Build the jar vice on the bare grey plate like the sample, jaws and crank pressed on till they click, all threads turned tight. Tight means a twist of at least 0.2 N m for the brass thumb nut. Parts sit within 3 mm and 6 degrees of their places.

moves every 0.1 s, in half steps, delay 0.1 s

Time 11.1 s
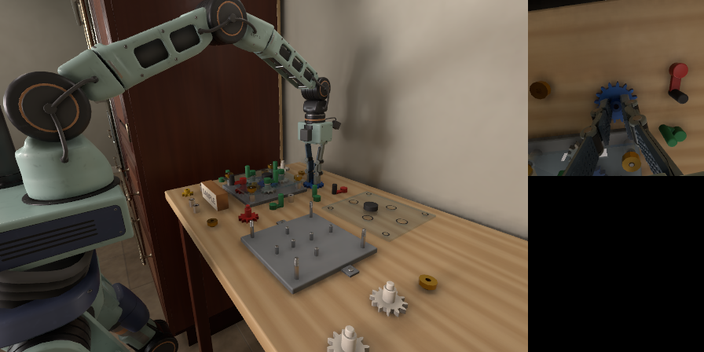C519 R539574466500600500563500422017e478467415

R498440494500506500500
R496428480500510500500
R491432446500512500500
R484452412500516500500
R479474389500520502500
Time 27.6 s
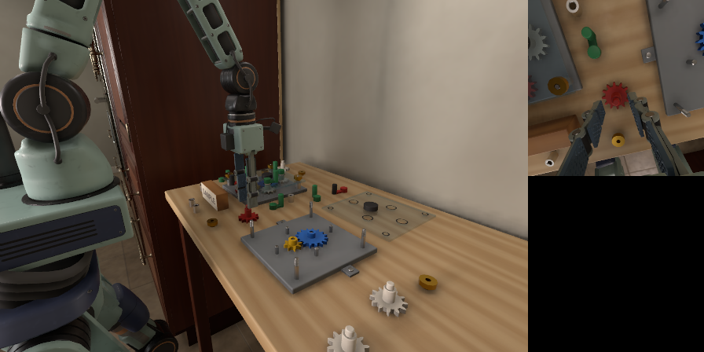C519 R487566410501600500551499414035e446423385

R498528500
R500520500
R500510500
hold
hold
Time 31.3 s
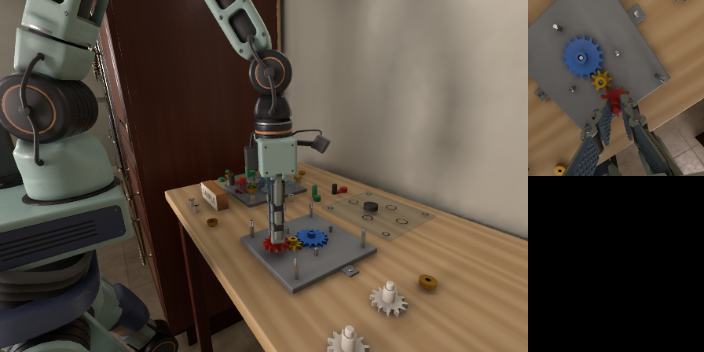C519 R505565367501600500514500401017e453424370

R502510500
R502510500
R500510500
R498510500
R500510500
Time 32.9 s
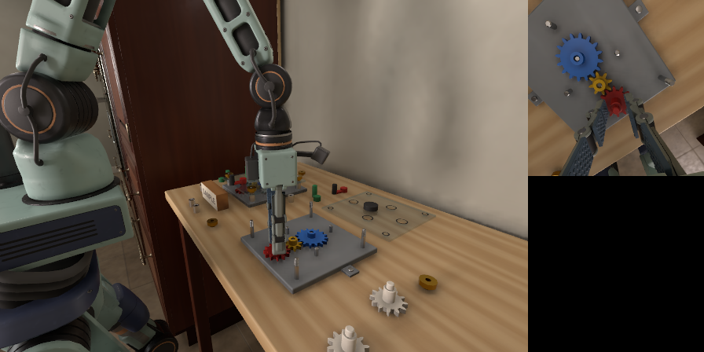C519 R505570367501600500514500401030e457426370

R502466498500500500517
R510454492500502500500
R522452485500504500500
R551468463500508500500
R579486442500514500500
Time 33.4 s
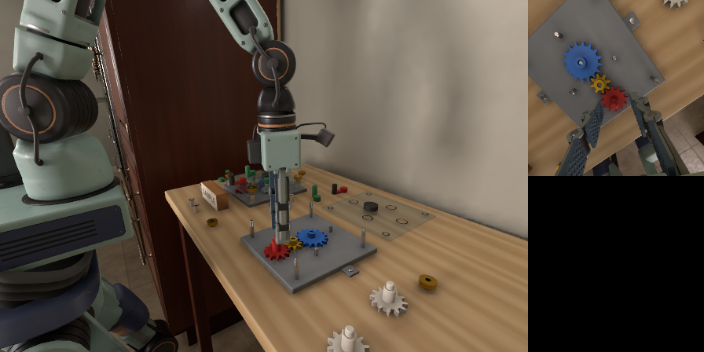C519 R507561365501600500512500401047e451423370

R596498428500518502500
R600500424500518500500
R600500426500518498500
R598502428500518498500
R586510436500514498500
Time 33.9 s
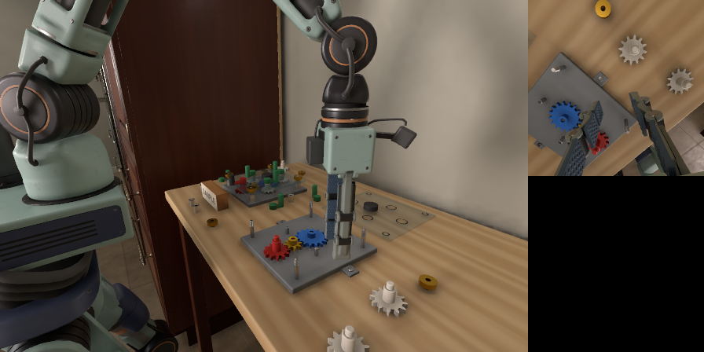C519 R532559347500600501497501400047e467433364

R567518450500510498500
R539522471498506498500
R514522490
R504514500
hold
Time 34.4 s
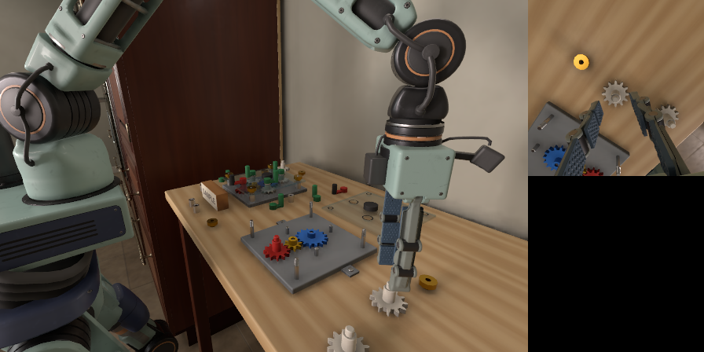C519 R547563336500600500488500401047e478444359

hold
hold
R500512500500500500488
R500524500
R500532500
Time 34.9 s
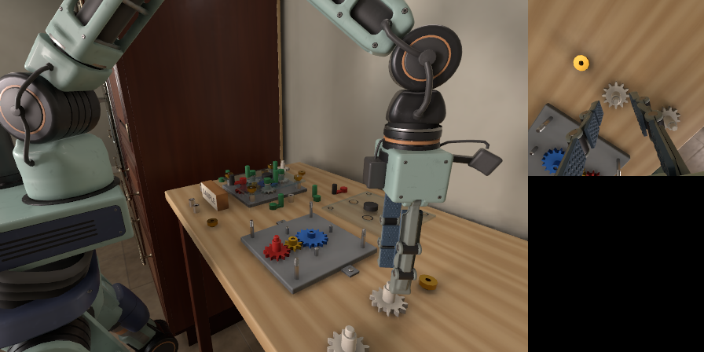C519 R547565336501600500489500401044e479444359

R500532500
R500526500
R500518500
R500510500
hold
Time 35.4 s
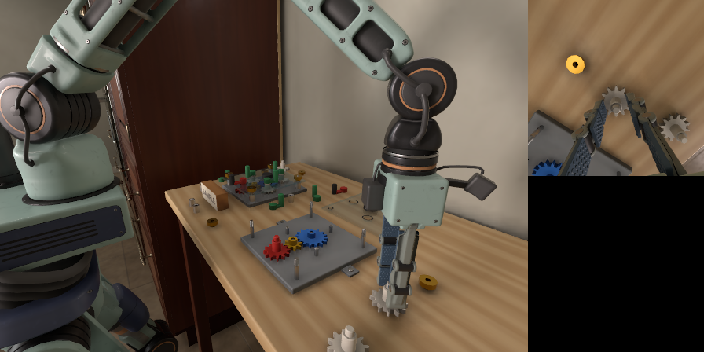C519 R547572336501600500489500401035e482448358

hold
R500498500500500500475
hold
R500500500
hold
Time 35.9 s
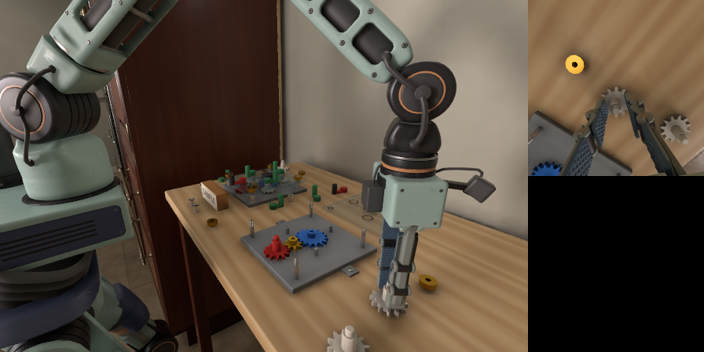C519 R547573336501600500489500401026e482448358

hold
hold
hold
hold
R500484500
R500464502
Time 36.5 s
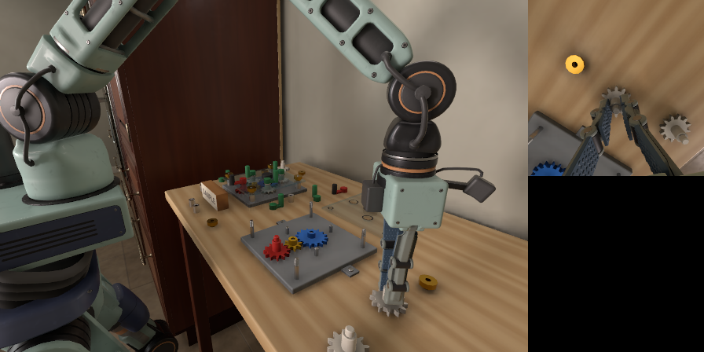C519 R547573336501600500489500401017e482448358

R498440510500498500500
R493430526500496500500
R487438560500494500500
R480456596500492502500
R475478615500490502500
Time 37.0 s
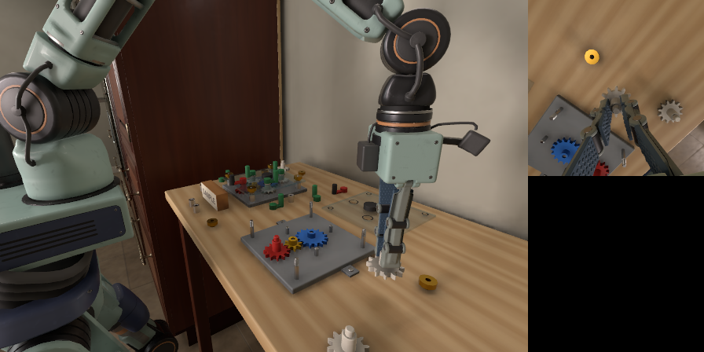C519 R545558342502600500491501400017e474439362

R473492621500490500500
R473500621500492500500
R475506615500492500500
R478522598502492502500
R484534574
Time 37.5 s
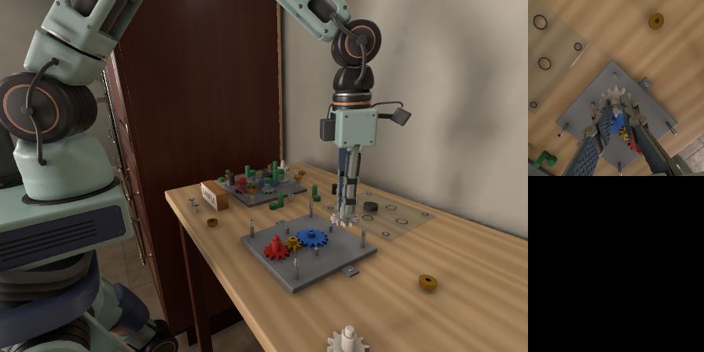C519 R538556375501600500500500400017e467433376

R491536542502498500500
R498528514
R498514502
R500504498500500500500
hold
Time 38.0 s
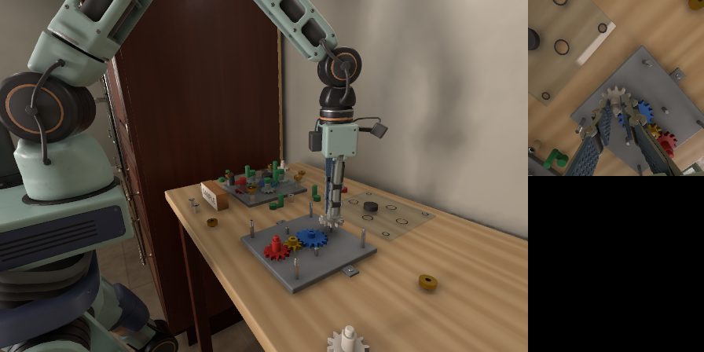C519 R536563385501600501502501400017e469436381

hold
R500500500
R500504502
R500506502
R500508502
R500510502
R500510500
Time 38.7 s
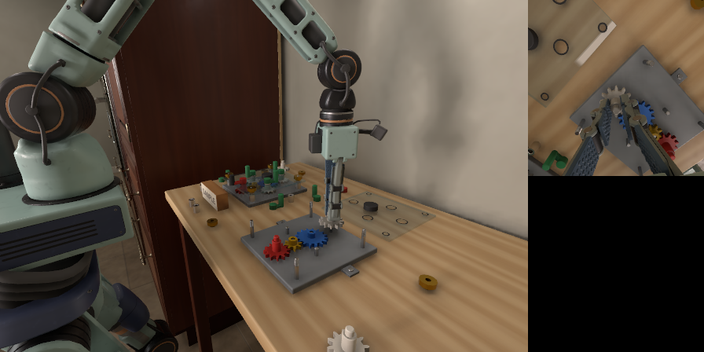C519 R536564385501600500502500400017e470436381

R500510500
R500510500
R500510500
R500510500
R500510500
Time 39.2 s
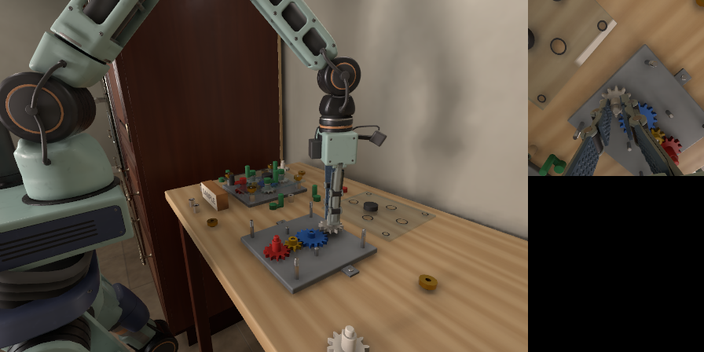C519 R536567386501600500502500400017e471438381

R500512500
R500510500
R500506500
hold
hold
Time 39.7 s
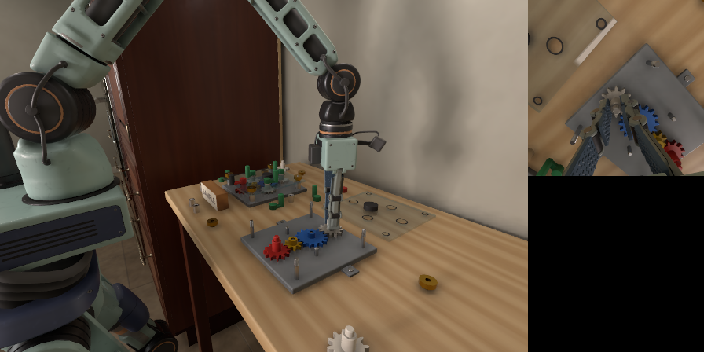C519 R536570386501600500502500400017e472439381

R500502500500500500512
hold
hold
hold
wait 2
R500482500
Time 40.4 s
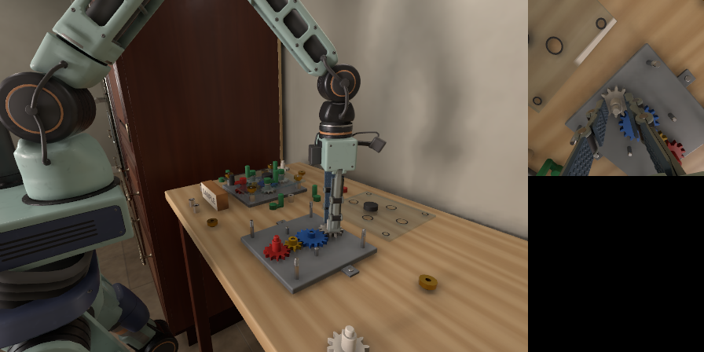C519 R536570386501600500502500400029e472439381

R500464498500500500517
R498452486500504500500
R495452468500508500500
R490466430500514500500
R484486398500520500500
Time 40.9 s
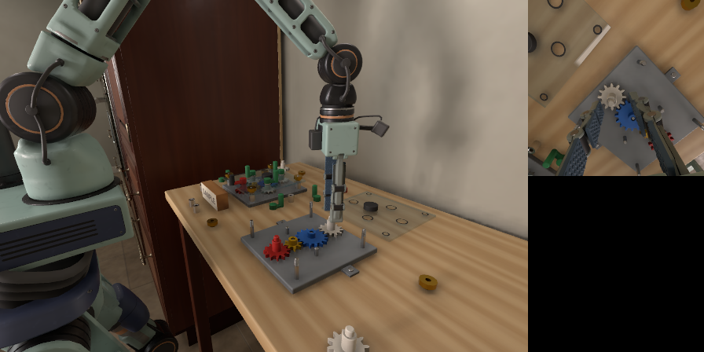C519 R535561382501600500499500400047e467434379

R481498378502526500500
R481500372500530500500
R481500372500532500500
R479500373500532500500
R479500371500530500500
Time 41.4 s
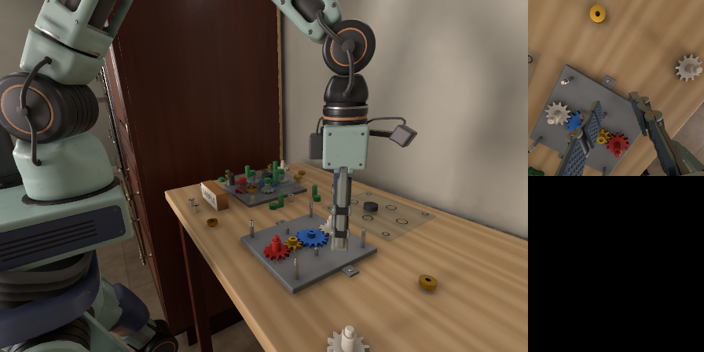C519 R531559350502600501475501403046e465432367

R481502378500528500500
R484508394498522500500
R488514412498516500500
R493520448500510500500
R497524478
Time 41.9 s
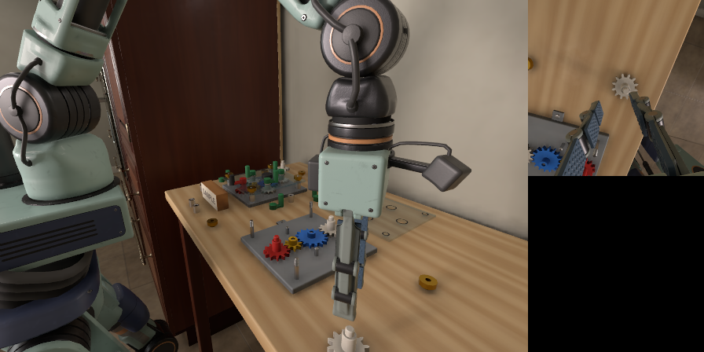C519 R526560319502600501453501412046e468434355

R498516494498502500500
R500506500
hold
hold
R500512500500500500488
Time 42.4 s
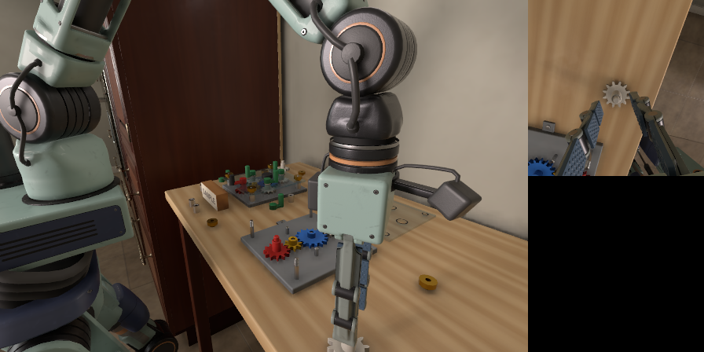C519 R526564316502600500451501413046e470436353

R500524498
R502532498
R502532500
R500528500
R498520500
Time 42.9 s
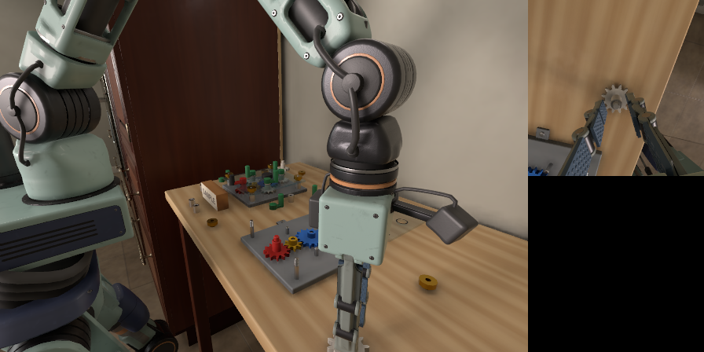C519 R526570316502600501451501413034e473439351

R498510500
R500502500
hold
R500500500500500500475
R500500500
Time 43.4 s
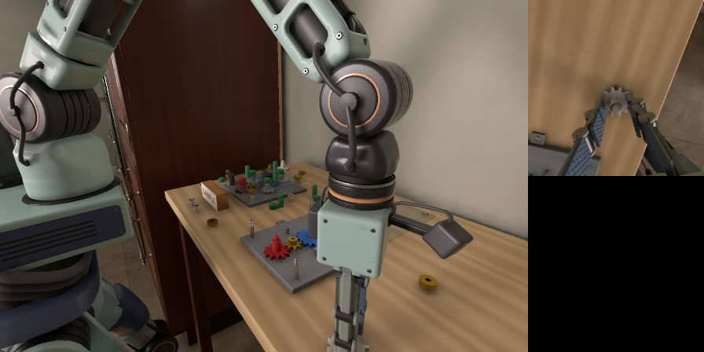C519 R526573316502600500451501413034e474441351

hold
hold
hold
hold
hold
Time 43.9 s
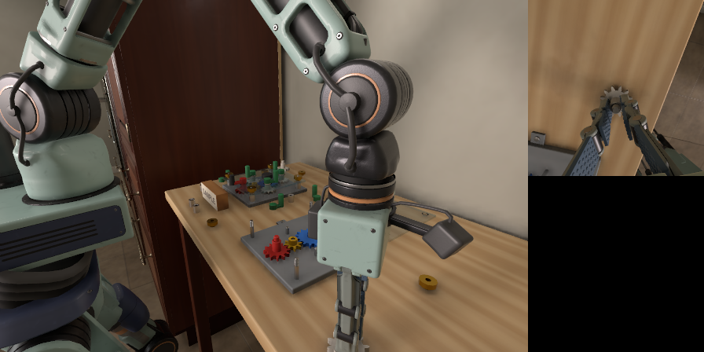C519 R526573316502600501451501413017e474441351

hold
R500482500500498500500
R500464508500494500500
R499448536500484500500
R498446570500472500500
R496460604500460502500
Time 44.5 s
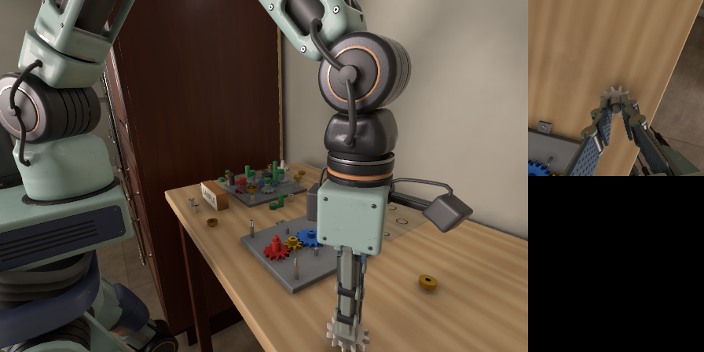C519 R526566319502600501456502410017e470436353

R495482622500452502500
R497496628500450502500
R495498626500452500500
R495502610500462500500
R496504588502472500500
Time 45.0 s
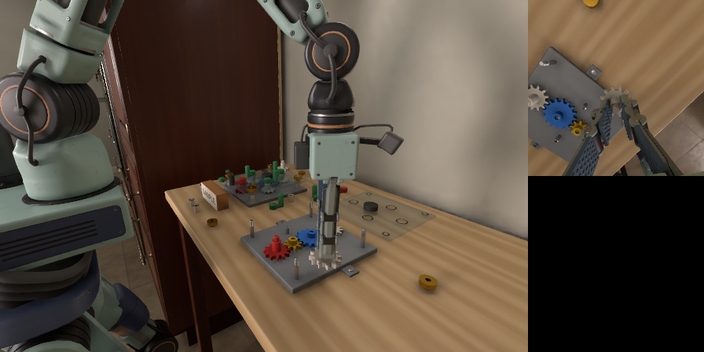C519 R524560351501600500497500400017e462429366

R499514552502484500500
R499518524
R500514508502498500500
hold
hold
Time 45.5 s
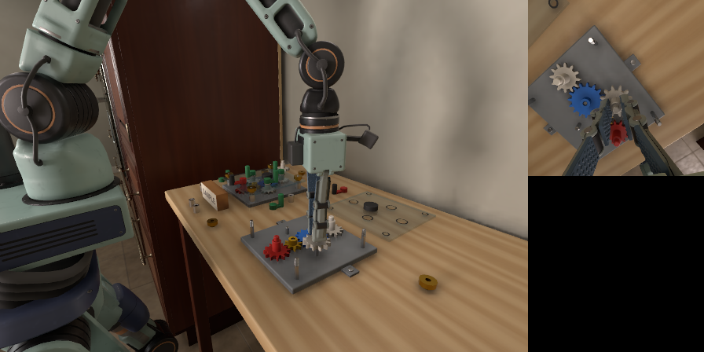C519 R524563364501600501512500401017e463430370

hold
R500502500
R500504498
R500506498498500500500
R500508498
R500510500
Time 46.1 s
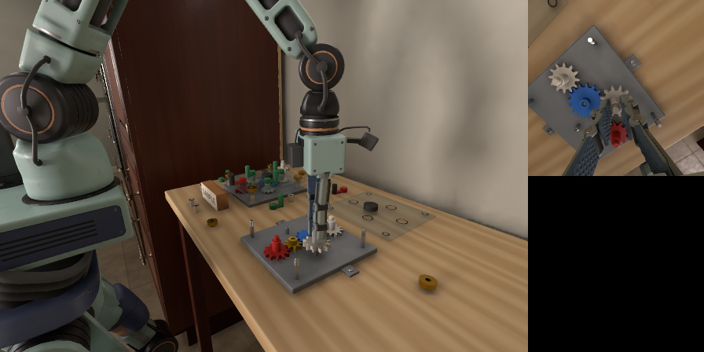C519 R524564364501600501512500401017e463430370

R500510500
R500510500
R500510500
R500510500
R500510500
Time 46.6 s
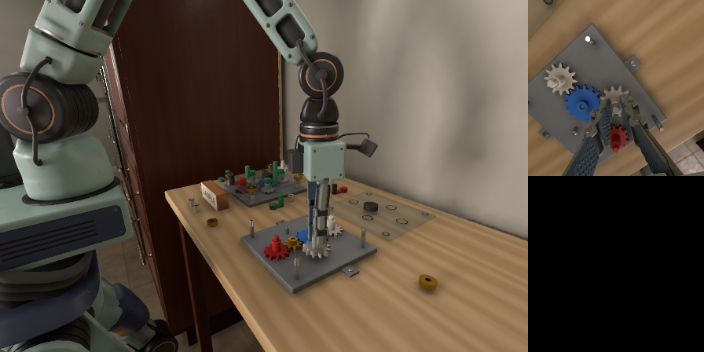C519 R524567364501600500512500401017e465431370

R500510500
R500510500
R500508500
hold
hold
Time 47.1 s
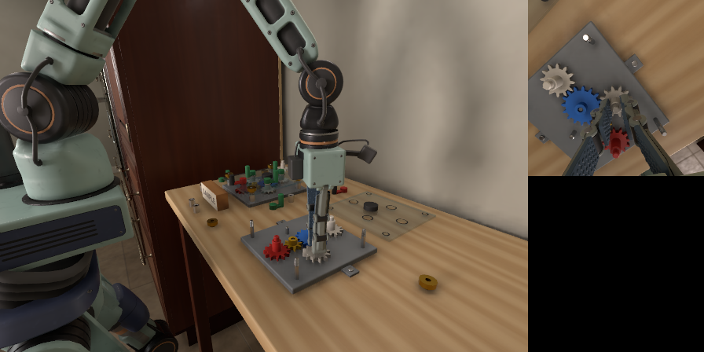C519 R524570364501600500512500401017e467433370

R500500500500500500512
hold
hold
hold
hold
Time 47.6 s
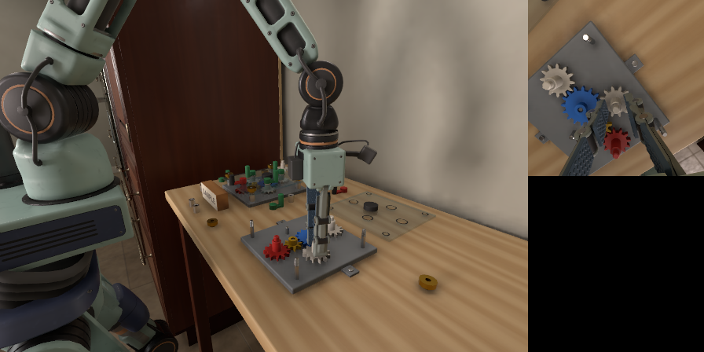C519 R524570364501600500512500401029e467433370

hold
R500484500
R500464502500500500517
R500442512500498500500
R499430530502494500500
R498440568502488500500
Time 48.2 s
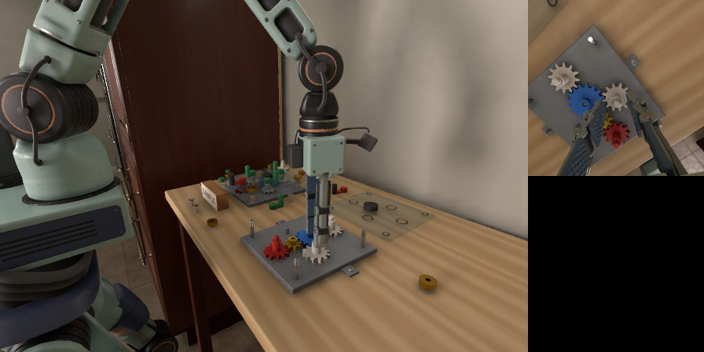C519 R524563365502600500512500401043e462429370

R496462602502484500500
R495482622502482498500
R495494624502480498500
R495498626502478498500
R495500628504478498500
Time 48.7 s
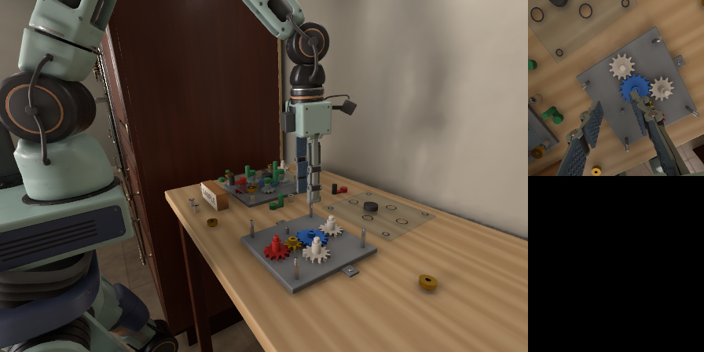C519 R522553392503600502527502404046e455426378

R493502628504476498500
R495500626504474496500
R495500626504474496500
R495500628504472496500
R495502624504474496500
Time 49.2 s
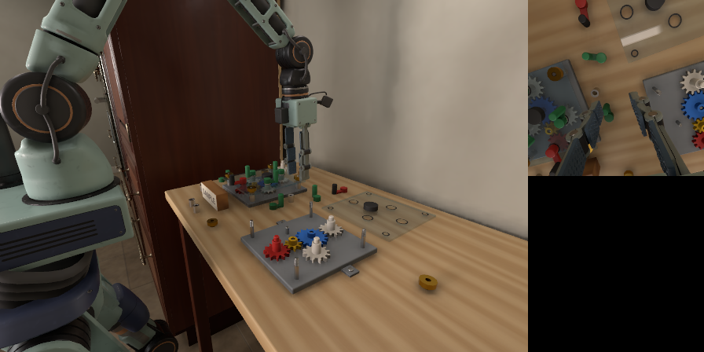C519 R520553427504600505549503413046e457429390

R495500628504474496500
R495500626504474494500
R495500626504474494500
R495500626504474494500
R495502626504476496500
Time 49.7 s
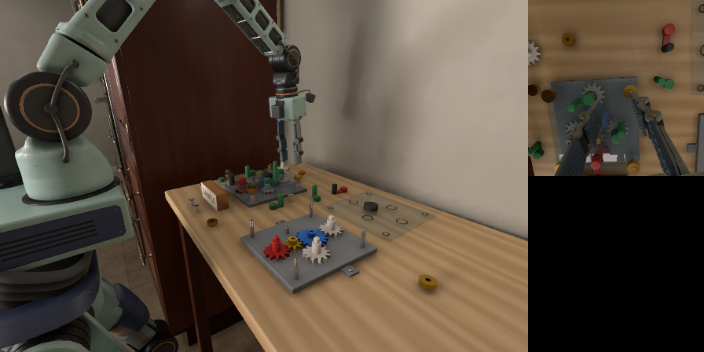C519 R519553461506599509569502428046e460438404

R495500628502478496500
R495502626502478494500
R493508626504480494500
R495516618504484496500
R496532598502486496500
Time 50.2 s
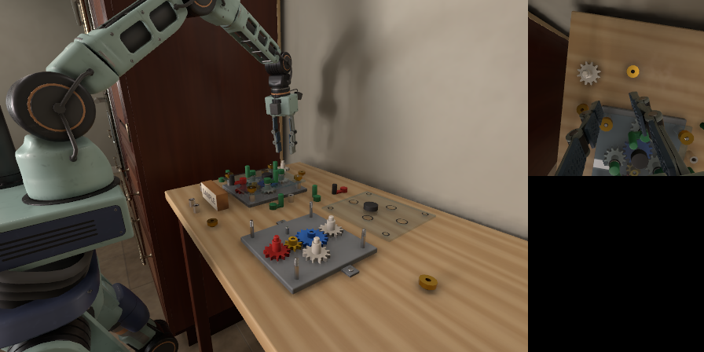C519 R517553496508599512583500444046e462453421

R498544570502490496500
R499540538502494498500
R502528512
R502514502502498498500
R502506500
